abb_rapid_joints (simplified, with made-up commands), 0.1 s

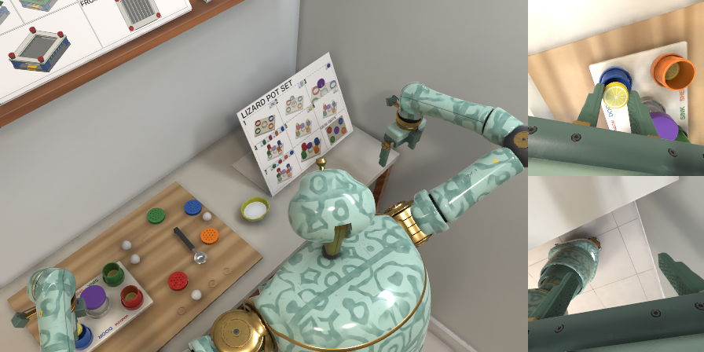R joints 40 130 -26 124 152 -94 39, 305 -458 185, -1 1 -100, 0 -100 -1, 110. L joints 103 91 -84 108 128 -120 128, 400 518 93, 3 9 -100, 95 -32 0, 33. Torso joints 259. Base. Camera -231 405 1199, 52 -37 -77, -58 -81 0
T_ROB_R: MoveAbsJ [39.7,129.8,-26.4,123.5,152.1,-94.1,39.2], v10, fine, tool0;
T_ROB_R: g_MoveTo 110.0;
T_ROB_L: MoveAbsJ [102.7,91.2,-83.5,108.0,128.0,-120.3,128.5], v10, fine, tool0;
T_ROB_L: g_MoveTo 33.2;
Set_torso [258.6];
Set_base [0.0,0.0,0.0];

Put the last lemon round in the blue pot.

T_ROB_L: MoveAbsJ [101.5,91.3,-84.3,107.9,126.1,-117.4,126.9], v80, fine, tool0;
T_ROB_L: g_MoveTo 30.7;
